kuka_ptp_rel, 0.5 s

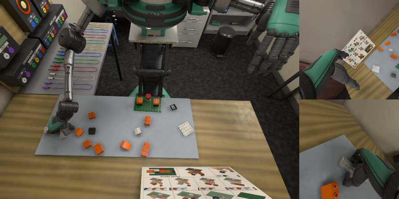R joints 40 41 -47 63 17 -75 93, 537 -455 4, -1 -1 -100, 31 -95 1, 26, tips 16 19 106, 16 75 107, 6 44 75, -10 40 66, -21 39 59. L joints 80 61 -37 109 79 -99 25, 457 262 486, 0 0 -100, -97 25 0, 96, tips 15 12 123, 21 -106 124, 4 -106 125, -13 -107 122, -28 -104 102. Torso joints 345. Base. Camera 773 -18 739, -53 1 -85, -3 100 3

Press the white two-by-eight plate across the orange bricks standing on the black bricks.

R: PTP_REL {A1 -0.03, A2 0.05, A3 0.01, A4 0.13, A5 0.00, A6 -0.06, A7 0.04}
R: GRIP(18.5)
R: SET_thumb({thumb_x 0.5, thumb_y 3.6, thumb_z -0.1})
R: SET_index({index_x 0.1, index_y -6.8, index_z 0.2})
L: PTP_REL {A1 -0.02, A2 0.06, A3 0.05, A4 0.04, A5 0.05, A6 0.01, A7 -0.01}
